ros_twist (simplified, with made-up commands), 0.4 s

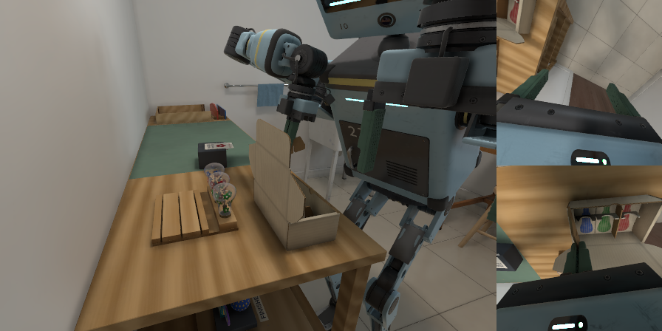R 371 -107 182, 19 -8 -98, 13 99 -5, 2. L 540 277 268, 0 0 -100, 0 100 0, 110. Base. Camera 809 366 375, -51 -77 -38, -84 55 0

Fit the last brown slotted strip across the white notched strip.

right_twist: {linear: {x: 0.073, y: 0.093, z: -0.124}, angular: {x: 0.02, y: -0.39, z: -0.29}}
right_gripper: {position: 0.004}
left_twist: {linear: {x: 0.000, y: 0.000, z: 0.000}, angular: {x: 0.00, y: 0.00, z: 0.00}}
left_gripper: {position: 0.110}
cmd_vel: {linear: {x: 0.000, y: 0.000}, angular: {z: 0.000}}
